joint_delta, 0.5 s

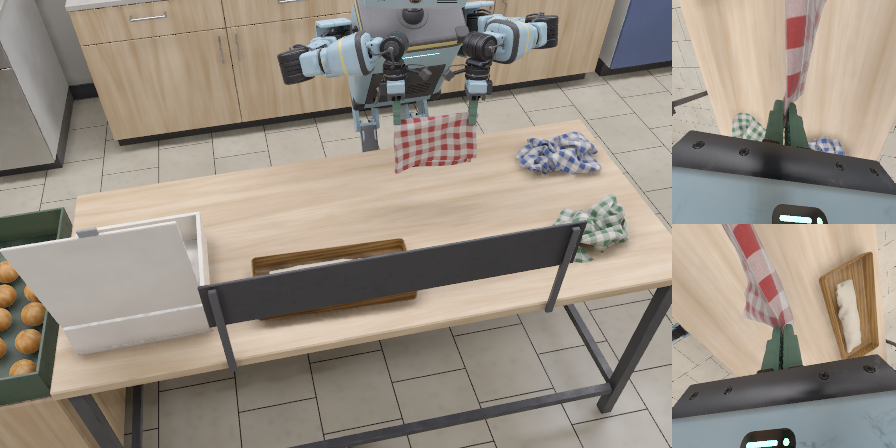R joints 143 34 -82 96 94 -101 -12, 543 -160 297, 31 -2 -95, 92 -25 31, 2. L joints 145 19 -89 81 99 -90 -41, 577 51 286, 29 -9 -95, -92 25 -30, 4. Torso joints 363. Base. Camera 1966 -582 1386, -69 11 -71, 19 98 -3

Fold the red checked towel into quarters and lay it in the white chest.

R493522510480472540312498 L528493486540466496685496 B500500500
